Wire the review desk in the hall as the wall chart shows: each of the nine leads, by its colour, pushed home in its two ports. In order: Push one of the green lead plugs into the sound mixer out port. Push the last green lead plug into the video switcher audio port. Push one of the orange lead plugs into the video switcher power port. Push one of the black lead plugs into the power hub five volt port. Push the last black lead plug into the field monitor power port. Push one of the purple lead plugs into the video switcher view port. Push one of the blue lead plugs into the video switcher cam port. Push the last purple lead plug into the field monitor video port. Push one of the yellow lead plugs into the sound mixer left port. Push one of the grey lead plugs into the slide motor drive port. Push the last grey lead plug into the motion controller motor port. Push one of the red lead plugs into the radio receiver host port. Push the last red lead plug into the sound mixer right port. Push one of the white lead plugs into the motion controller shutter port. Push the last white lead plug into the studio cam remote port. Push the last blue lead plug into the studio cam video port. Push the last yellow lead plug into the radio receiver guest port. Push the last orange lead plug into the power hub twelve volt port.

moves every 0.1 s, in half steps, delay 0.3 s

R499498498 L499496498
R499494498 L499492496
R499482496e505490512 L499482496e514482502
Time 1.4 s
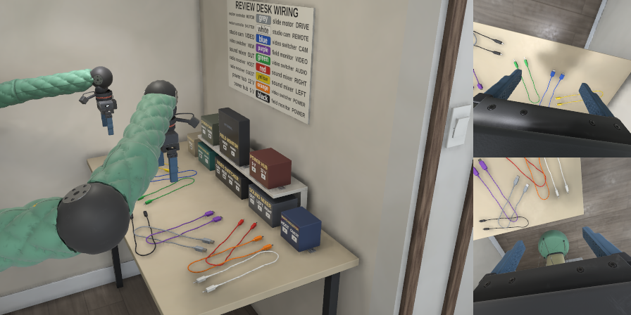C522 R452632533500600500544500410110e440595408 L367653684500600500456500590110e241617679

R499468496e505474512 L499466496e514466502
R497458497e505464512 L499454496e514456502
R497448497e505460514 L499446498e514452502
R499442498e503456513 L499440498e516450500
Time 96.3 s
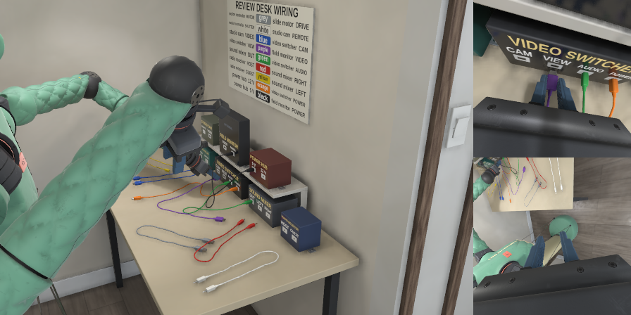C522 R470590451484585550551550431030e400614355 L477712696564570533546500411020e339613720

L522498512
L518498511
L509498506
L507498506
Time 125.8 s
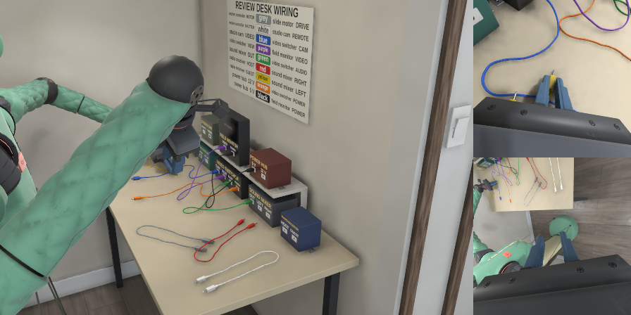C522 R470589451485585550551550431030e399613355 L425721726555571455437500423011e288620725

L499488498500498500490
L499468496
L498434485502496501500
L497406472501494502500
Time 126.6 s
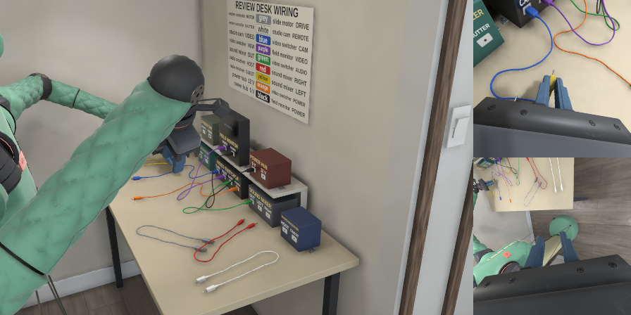C522 R470589451485585550551550431030e399613355 L426705722556572458440500420011e282615725

L498370444501486504500
L496372445501486504500
L496372445501486502500
L496368443499484502500e495470497
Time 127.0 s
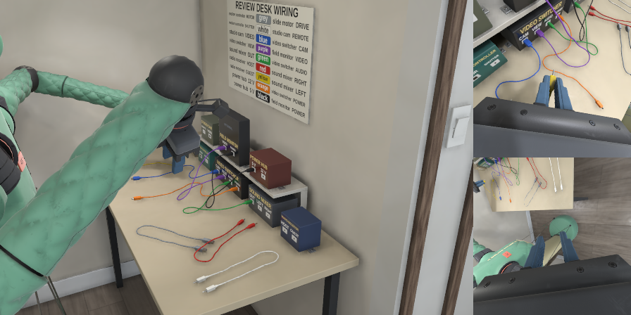C522 R470589451485585550551550431030e399613355 L425677710559574466449501414011e271607723

L497368441499484504500
L497364441501486504500
L497368441501486504500
L496372443501486502500
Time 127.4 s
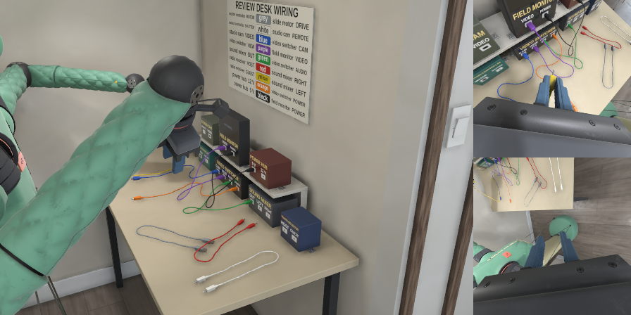C522 R470589451485585550551550431030e399613355 L425649698560575473460500408011e266602722

L496368443501486502500e532454502
L495374441501486504500
L495386432501484504500
L494406420499484502500
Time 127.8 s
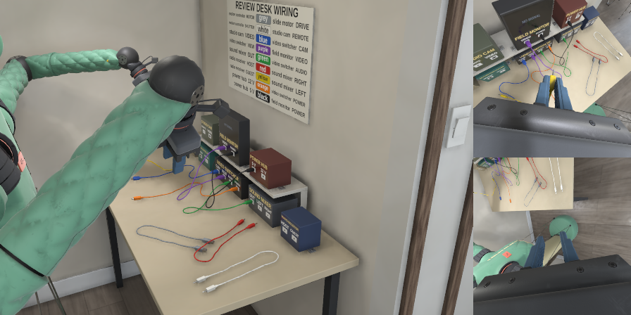C522 R470590451484585550551550431030e399613355 L425620685561577481470500404011e268596722

L495436403499486502500e550444499
L494460384499486502500e559440497
L494482374500486500500e568442495
L497500371500486500500e581440492
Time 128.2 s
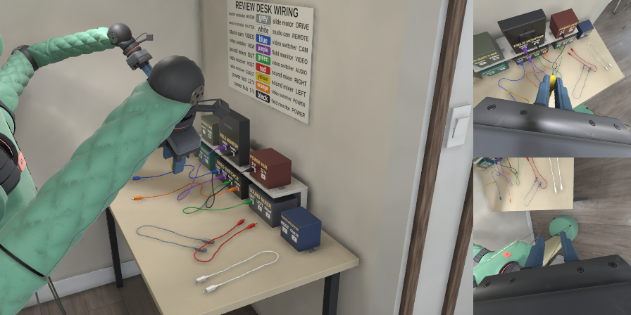C522 R470590451484585550551550431030e399613355 L424598669561579489482500402011e276585722

L509520389498486499500e588444488
L526538412499486498500e594454488
L547564440499486496500e603472488
L564586463499486496500e608490490
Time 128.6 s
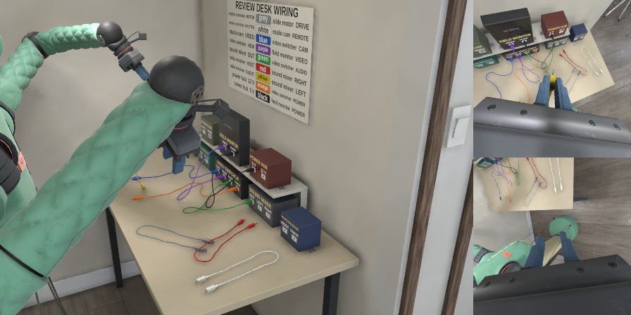C522 R470590451484585550551550431030e399613355 L425595641561579496493500400011e291572721

L575598483499486496500e611508488
L581604491501484496500e615520489
L583610491501484496500e620530484
L583608491502486494500e620538478
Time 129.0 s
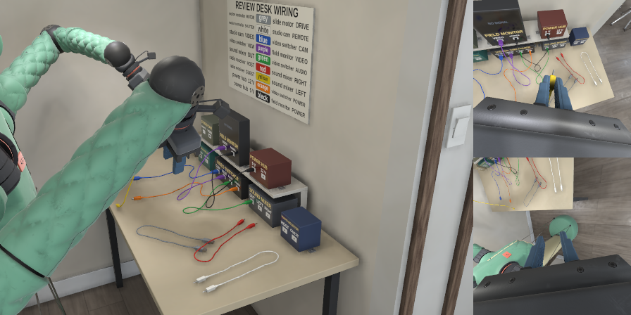C522 R470590451484585550551550431030e399612355 L437611629563578503504500400011e312565719

L583610491502486494500e618546476
L583608491502484494500e614554475
L585610494502484494500e615560466
L585608494502484494500e609564463
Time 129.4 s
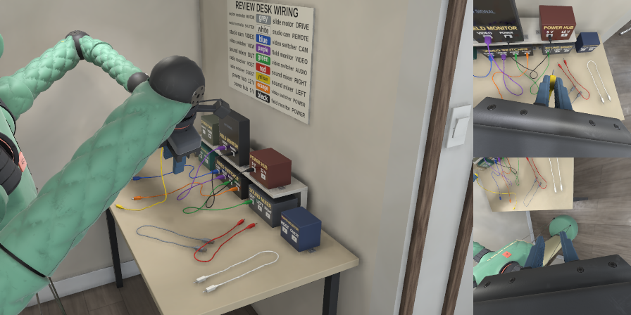C522 R470590451484585550551550431030e399613355 L456635626564576510516500401011e336570715

L583608493501484496500e604568459
L583608491501486496500e602572453
L581610491502486494500e596578449
L577610491502484494500e589582447
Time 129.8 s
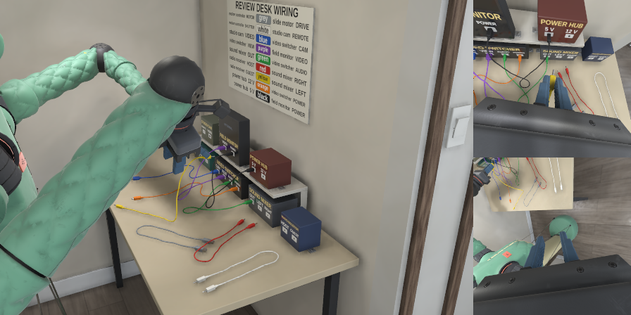C522 R470590451484585550551550431030e399613355 L475660624565574519528500404011e360582709

L576608493502484494500e584586442
L576604495503486497500e578580440
Re504488501 L570594500503490497500e565572443
L558580507501492496500e550564451
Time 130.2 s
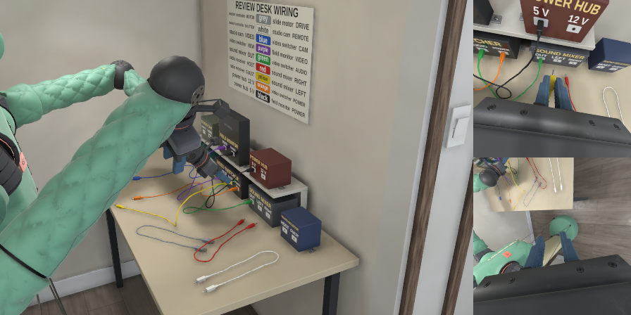C522 R470590451484585550551550431030e399613355 L494685621564572526538500408011e380598699

L540568515e532558465
Re509500505 L527552515e521542477
L515534514
L506522508
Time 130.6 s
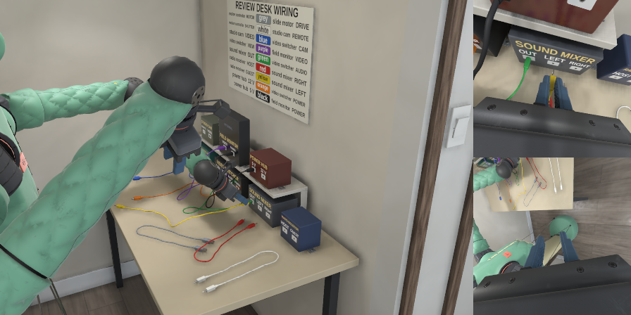C522 R470590451484585550551550431030e399613355 L509705621564570532545500411011e393612688

hold
L498500501
L498498501
hold
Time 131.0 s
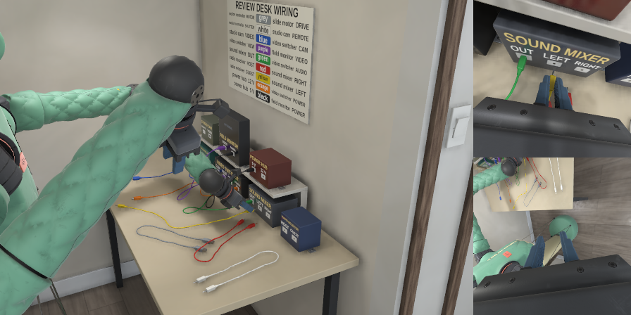C522 R470590451485585550551550431030e399613355 L512712622564570532545500411011e395618685

hold
hold
L497496503
hold
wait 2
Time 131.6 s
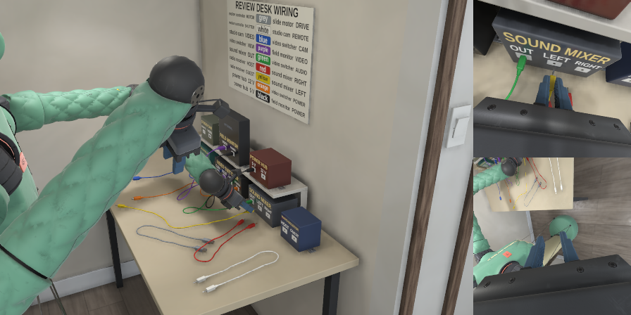C522 R470590451485585550551550431030e399613355 L512712623564570532545500411011e395619685

L503496503
L512496509
L519498513
L523498514
L522496512
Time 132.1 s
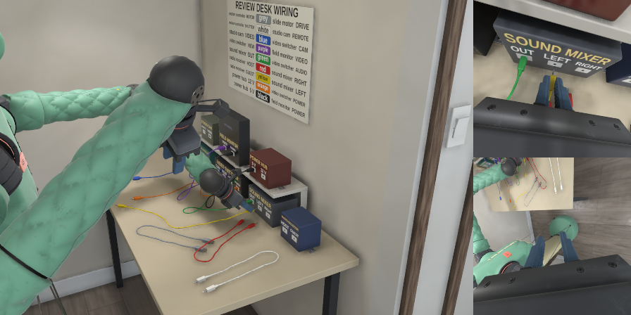C522 R470590451485585550551550431030e399613355 L512712623564570532545500411011e395619685

L517496513
L510496509
hold
L510496509
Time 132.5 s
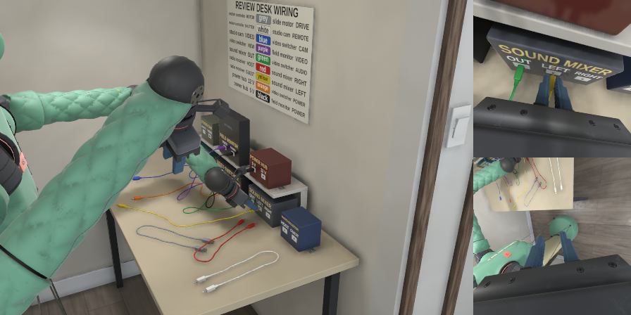C522 R470590451485585550551550431030e399613355 L517712625563571532545500411011e396619684

hold
L508496508
L506496508
L508496508
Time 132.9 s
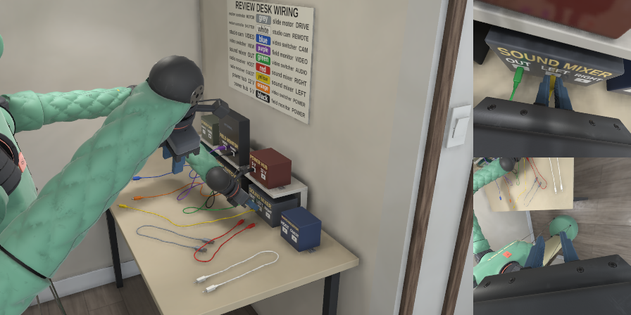C522 R470590451485585550551550431030e400613355 L518712626563571532545500411011e396620684

hold
hold
L499496502501500498500
L499496504501500496514
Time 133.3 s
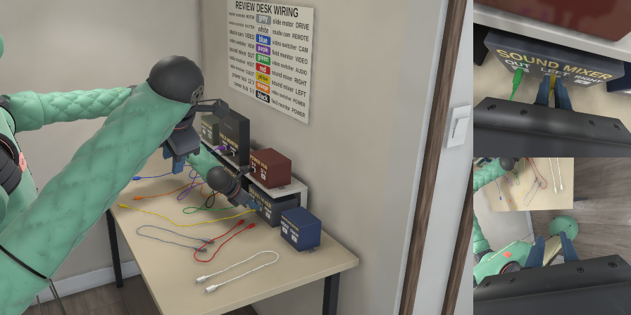C522 R470590451485585550551550431030e400613355 L518712626563571532545500411011e396620684

hold
hold
hold
hold
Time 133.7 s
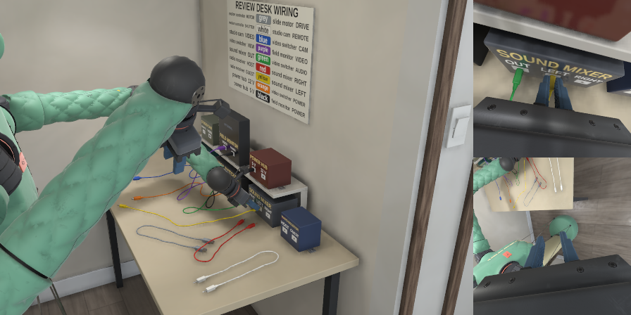C522 R470590451484585550551550431030e400613355 L518712626563571532545500411011e396620684

hold
L496496501
L488488497
L477476492
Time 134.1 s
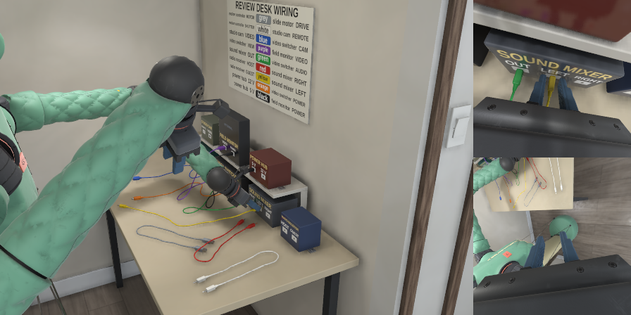C522 R470590451485585550551550431030e399613355 L518712626564570532545500411025e396620684

L461460481500502500500
L445448473499506502504e488470515
L429442463499516504500e479458523
Re508498502 L419442454499526504500e472456528
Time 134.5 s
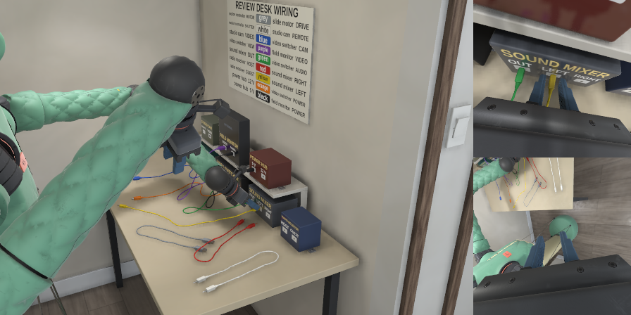C522 R470590451484585550551550431030e399613355 L516710625564570532545500411025e395619685

L411458447498536506500e467464532
Re506496502 L406478442498544508500e465472530
L402502441498550508500e463486530
L406522442499550504500e469502525
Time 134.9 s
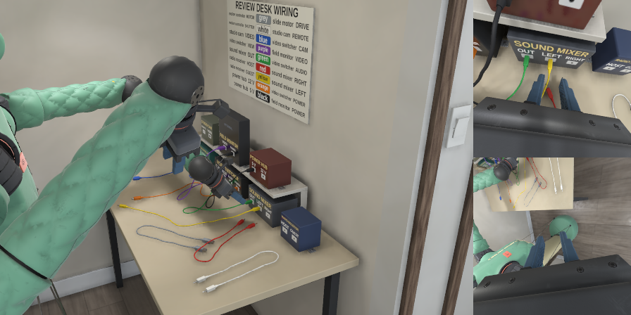C522 R470590451485585550551550431030e399613355 L502698617566571524534500406029e389610692

L404538439500550500500e473518522
L408542440499548498500e474524520
L413546446497544495500e467552522
L425540455497538495500e460570525
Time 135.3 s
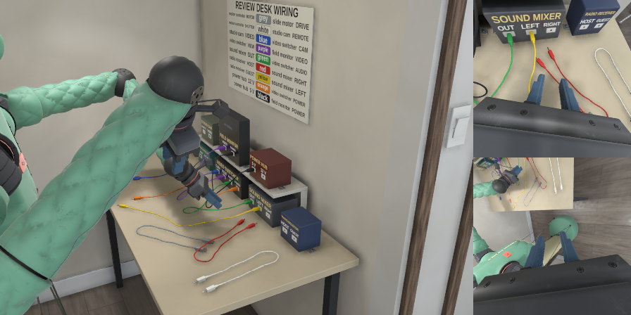C522 R470590451485585550551550431030e400614355 L481698604567574500500501400029e379606699

L446528469497528495500e464566519
L468514481497516497500e475554510
L484506492499508498500e489532501
Le501510498
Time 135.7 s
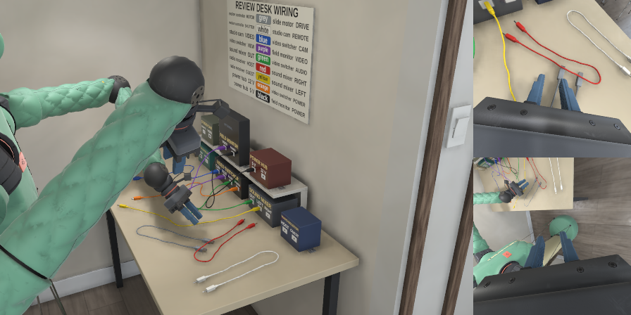C522 R470590451484585550551550431030e400613355 L464708592566572478468500405029e371616705

hold
hold
L516508494
L535518485
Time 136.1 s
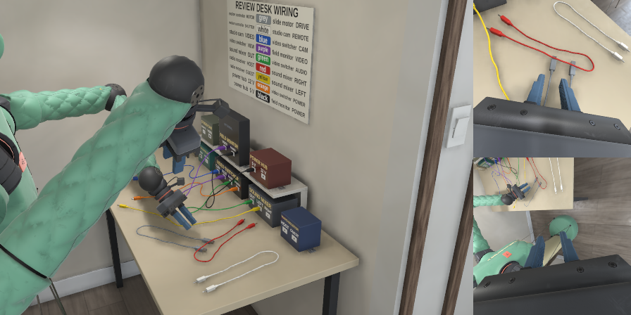C522 R470590451484585550551550431030e400613355 L460710589565570472460500408029e367623707

L550532476499502502500
L557540474e560524454
L541532480e542524466
L517518490501500498485e522518481
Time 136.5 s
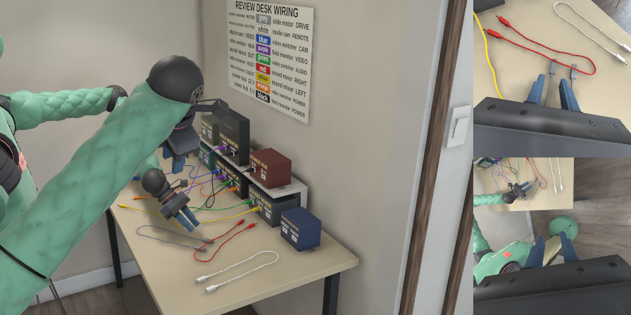C522 R470590451485585550551550431030e400613355 L464712588565570472461500408029e370625705

L502512499e511512490
L498510501
hold
hold
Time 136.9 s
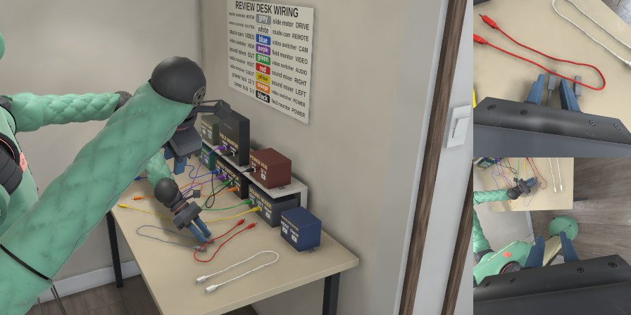C522 R470590451484585550551550431030e400613355 L473719584564571472460500408029e377630699

hold
L498500499500500500493
L498498499500500500493
L498498499500500500493
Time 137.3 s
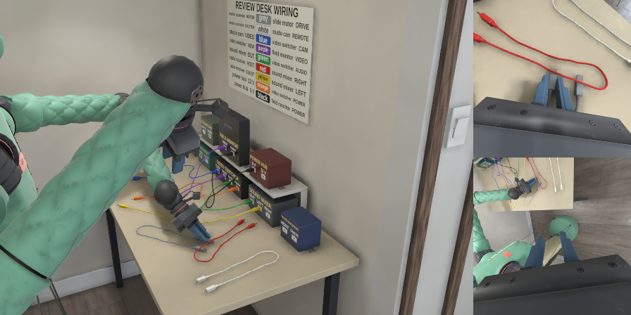C522 R470590451485585550551550431030e400614355 L473721584565571472460500408015e378631698

hold
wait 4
L489484503500496500500
L477468502500488500500
L462452496500470500500e499512498
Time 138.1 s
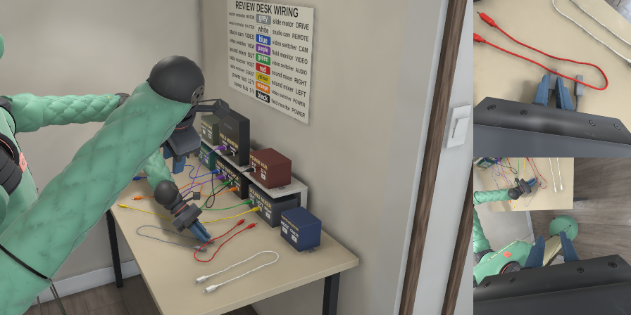C522 R470590451484585550551550431030e400614355 L473721584565571472460500408014e378631698

L453450490500450500500e510534484
L455476484500442500500e524564465
L460512481501444498500e534578451
L473532485501460498500e531564454
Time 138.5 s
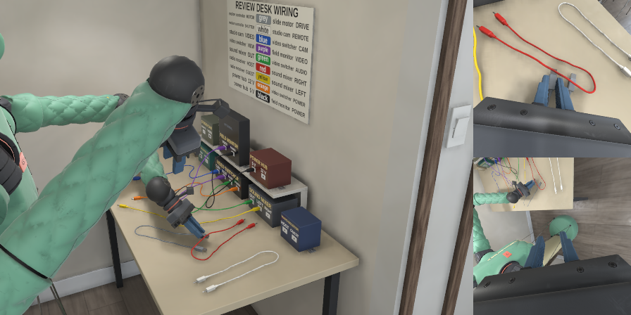C522 R470589451485585550551550431030e400613355 L467714583568571482475500403014e376632699

L487538494501480498500e527526468
L492532500500492500500e528492479
L496518499500498500515e531472483
Le522478489
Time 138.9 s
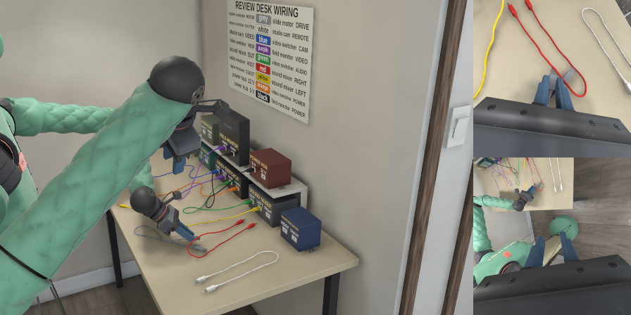C522 R470590451484585550551550431030e400613355 L460717580570571506509500400014e381645692

L498500501
hold
hold
hold
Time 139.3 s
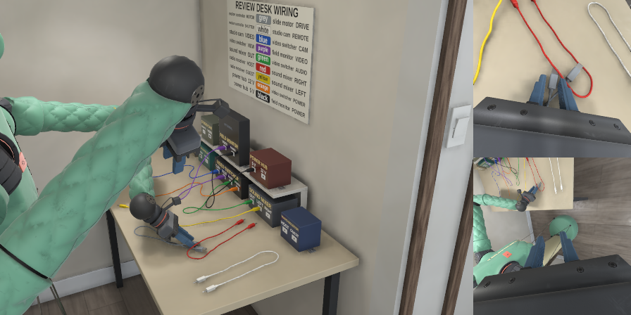C522 R470590451485585550551550431030e400613355 L460721580571570508511500401029e385642689

L494486500
L488474499
L476458498
L462450496e500476508
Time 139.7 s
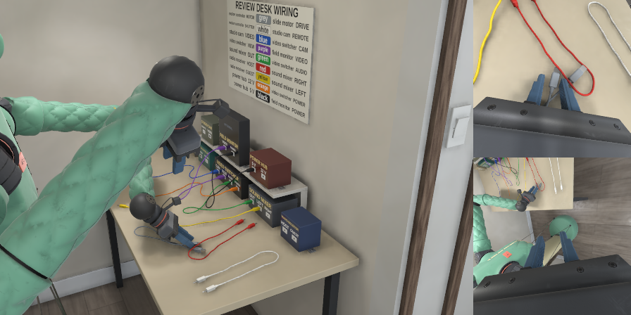C522 R470590451484585550551550431030e400613355 L460721580570571508511500401029e385642689

L451456497e498480508
L447470496e497492505
L455488496
L472498497
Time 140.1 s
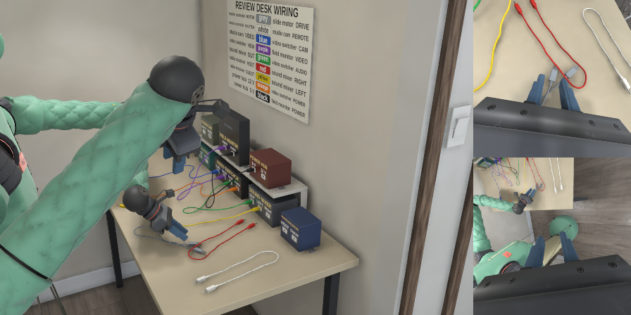C522 R470590451484585550551550431030e400613355 L454712579570571508511500401029e384638691

L484502498
hold
hold
hold
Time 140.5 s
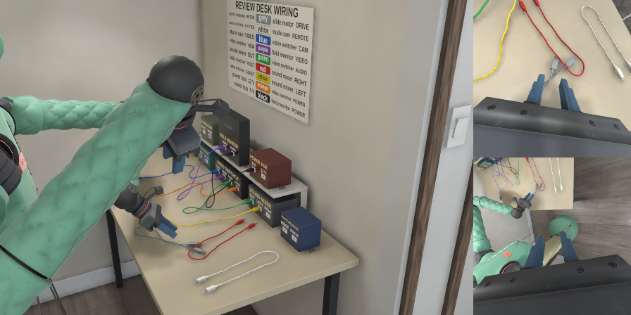C522 R470590451485585550551550431030e400613355 L446710578570571508511500401029e383638693

L514502502500504500500
L532508502500508500500
L551516503500512500500e512486493
L564524502500514500500e517484490
L553528502500512500500
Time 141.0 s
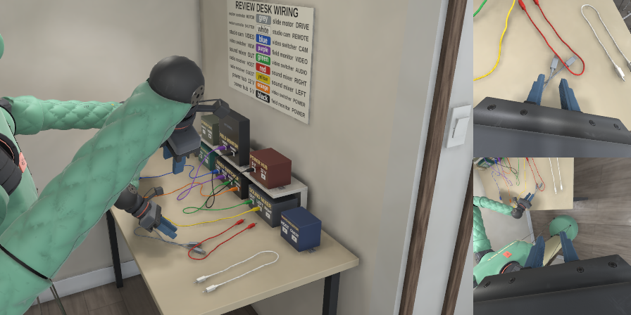C522 R470590451485585550551550431030e400614355 L447711578570571507510500400029e383638693

L532528502
L514520504
L502512501500502500500
L498506501
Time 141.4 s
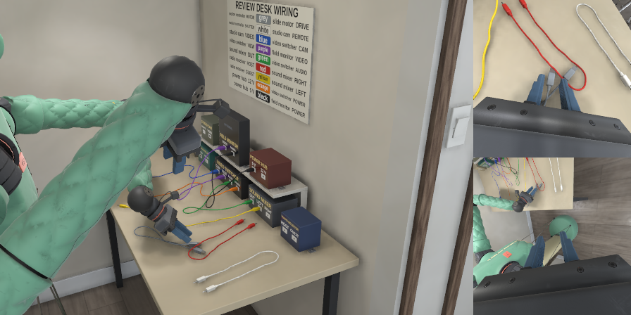C522 R470590451484585550551550431030e400613355 L460716578570571501501500400029e385636691

L498500501
hold
L498498499500500500471
hold
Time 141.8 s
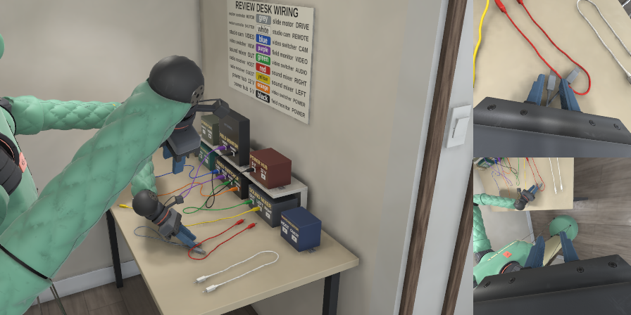C522 R470590451485585550551550431030e400613355 L462720579570571500500500400029e385638691

hold
hold
hold
hold
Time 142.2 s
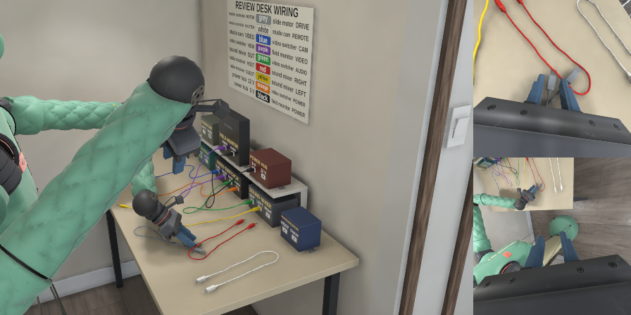C522 R470590451484585550551550431030e400613355 L462720578570571500500500400025e385638691

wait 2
L498486506501500498508
L497474510e501482504
L498478524e493478512
L497490534e482484520
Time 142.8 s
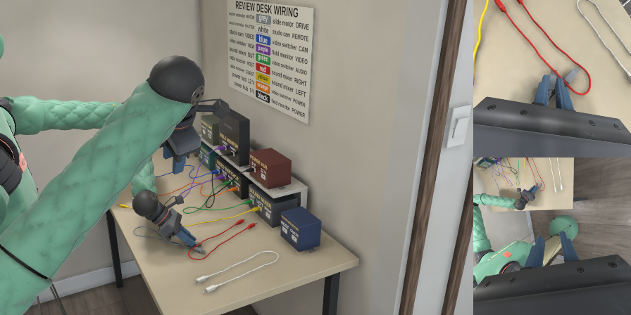C522 R470590451484585550551550431030e400613355 L462720579570571500500500400014e385638691

L497508528e487500511
L498520514e501504498
L499522502e526474486
L500514500e548438474
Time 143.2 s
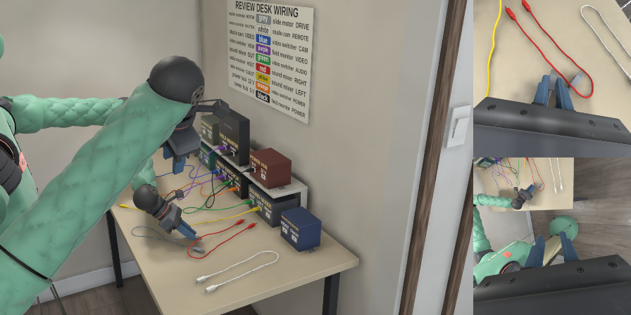C522 R470590451485585550551550431030e400613355 L462717584571571500500501400014e382635694

L497508503499500502500e537448479
L497506503499498502508
hold
hold
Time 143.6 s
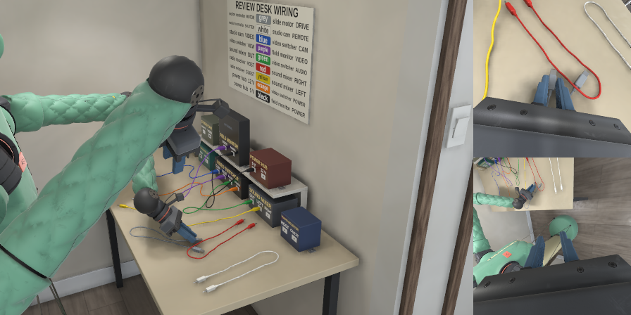C522 R470590451485585550551550431030e400613355 L462720585571570500499500400015e385628693

hold
hold
hold
hold
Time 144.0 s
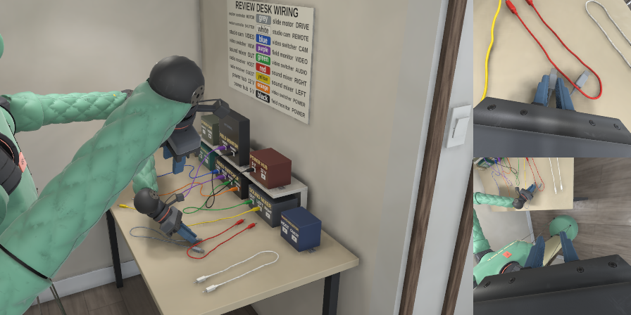C522 R470590451484585550551550431030e400613355 L462721585571570500500500400015e387626692

hold
L497484505500498500490
L495462509500496500500
L492426521500492500500e495450511
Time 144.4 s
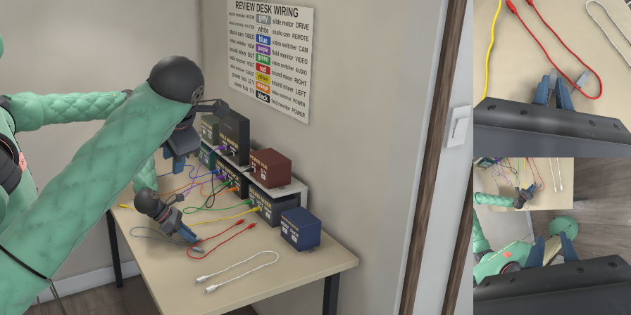C522 R470590451485585550551550431030e400613355 L462721585571571500500500400014e387626692

L487396534500484500500e486432521
L481370549500476500500e474420528
Re504492501 L476358560500472500500e466412528
L474348568500468500500e459408528
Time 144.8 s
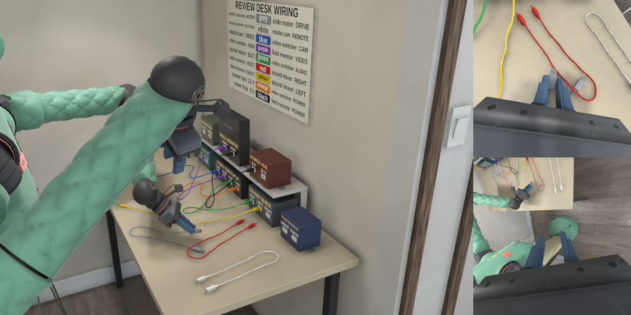C522 R470590451484585550551550431030e400613355 L461710588571571503505500400014e385621694

L473352569502466501500e458412524
L475350570502466501500e455410521
L475348572500466500500e447410521
L474352568500466500500e448414517
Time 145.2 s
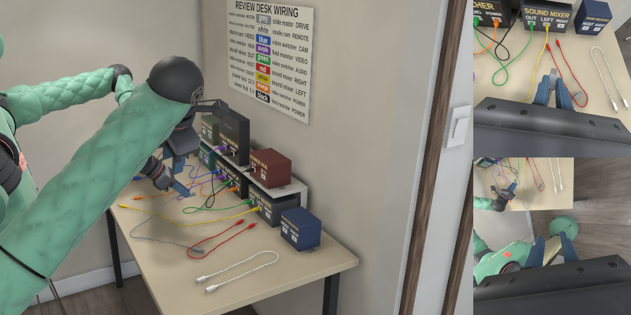C522 R470590451485585550551550431030e399613355 L456679601568571518526500403014e376602702

L471348569500464500500e447418513
L469352568500466500500e446426508
L471350571500466500500e442428507
L471348571502466501500e446430502
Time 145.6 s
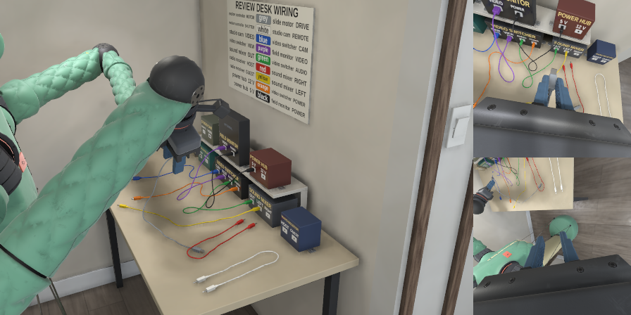C522 R470590451485585550551550431030e399613355 L451647616562571535549500413014e363582707

L471354571502466501500e451438499
L466370580500466500500e443450504
L461392593500466500500e437468510
L453426614500466500500e429492518
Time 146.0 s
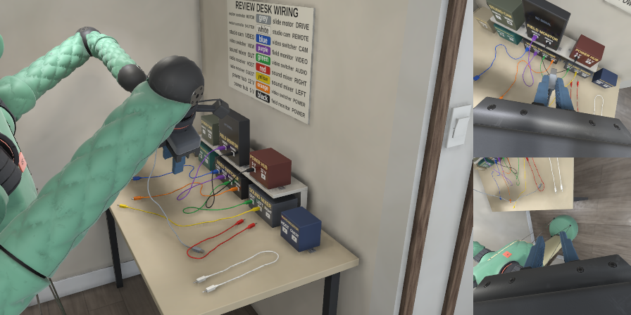C522 R470590451485585550551550431030e399613355 L444615631551571549569500428014e349566709

L447456631500466500500e418514528
L440478648502466501500e411530532
L437492651502466501500e411538530
L437498651500466500500e412540526
